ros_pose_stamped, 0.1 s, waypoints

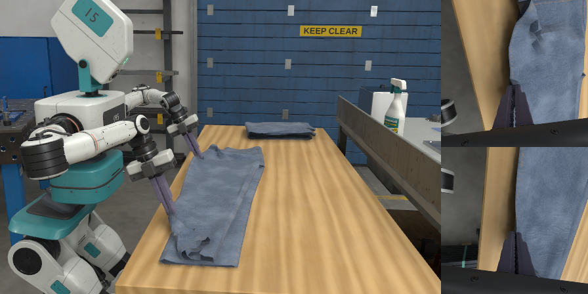R 383 -238 39, 36 1 -93, 93 2 36, 2. L 380 318 39, 44 1 -90, 90 2 44, 4. Base. Camera 629 -1309 517, -9 96 -26, 99 10 1
right_pose: {position: {x: 0.3833, y: -0.2379, z: 0.0391}, orientation: {x: 0.686, y: 0.704, z: 0.133, w: 0.127}}
right_gripper: {position: 0.0024}
left_pose: {position: {x: 0.3799, y: 0.3184, z: 0.0389}, orientation: {x: 0.682, y: 0.695, z: 0.162, w: 0.158}}
left_gripper: {position: 0.0043}
base: {forward: 0.0000, left: 0.0000, turn_left: 0.000}

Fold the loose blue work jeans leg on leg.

right_pose: {position: {x: 0.3839, y: -0.2374, z: 0.0399}, orientation: {x: 0.686, y: 0.704, z: 0.133, w: 0.127}}
right_gripper: {position: 0.0254}
left_pose: {position: {x: 0.3795, y: 0.3177, z: 0.0396}, orientation: {x: 0.683, y: 0.696, z: 0.159, w: 0.153}}
left_gripper: {position: 0.0254}
base: {forward: 0.0004, left: 0.0000, turn_left: 0.000}
